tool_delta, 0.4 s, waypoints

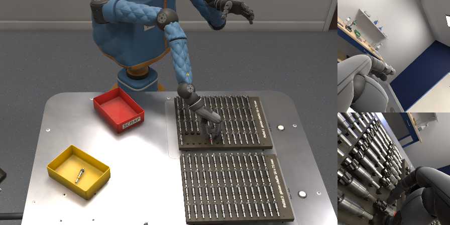R 225 1358 1292, 3 91 -42, 98 -11 -18, 9, tips 17 29 124, 25 64 125, 6 44 75, -13 40 66. L 334 1049 1712, -1 2 -100, -99 12 2, 96, tips 17 13 122, 29 -106 124, 6 -107 125, -18 -107 121. Camera 1411, 3 69 72, 100 -4 0

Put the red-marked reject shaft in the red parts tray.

R500500500500500500491t500507500i500492500m500500500r500500500 L500500500
